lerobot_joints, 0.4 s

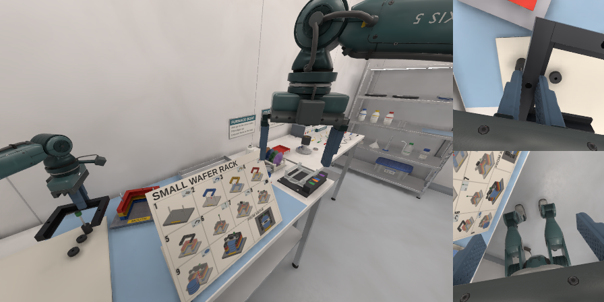R joints 133 20 -102 86 -50 97 -116, 413 -56 376, 0 0 -100, 0 -100 0, 110. L joints 99 86 -96 85 90 -93 -57, 388 567 146, 0 1 -100, -82 -57 0, 17. Torso joints 410. Base. Camera 119 20 520, 88 19 -44, 21 -98 0
{"right_j1.pos": 133.4, "right_j2.pos": 19.9, "right_j3.pos": -102.3, "right_j4.pos": 86.2, "right_j5.pos": -50.0, "right_j6.pos": 96.6, "right_j7.pos": -115.8, "right_grip.pos": 100, "left_j1.pos": 99.0, "left_j2.pos": 86.4, "left_j3.pos": -96.3, "left_j4.pos": 84.8, "left_j5.pos": 90.0, "left_j6.pos": -92.8, "left_j7.pos": -57.2, "left_grip.pos": 15, "t1.pos": 410.3, "forward.pos": 0.0, "left.pos": 0.0, "turn_left.pos": 0.0}

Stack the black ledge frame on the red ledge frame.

{"right_j1.pos": 133.3, "right_j2.pos": 20.0, "right_j3.pos": -102.3, "right_j4.pos": 86.3, "right_j5.pos": -50.0, "right_j6.pos": 96.6, "right_j7.pos": -115.8, "right_grip.pos": 100, "left_j1.pos": 99.9, "left_j2.pos": 65.9, "left_j3.pos": -95.6, "left_j4.pos": 65.2, "left_j5.pos": 92.3, "left_j6.pos": -95.0, "left_j7.pos": -61.1, "left_grip.pos": 0, "t1.pos": 410.7, "forward.pos": 0.0, "left.pos": 0.0, "turn_left.pos": 0.0}
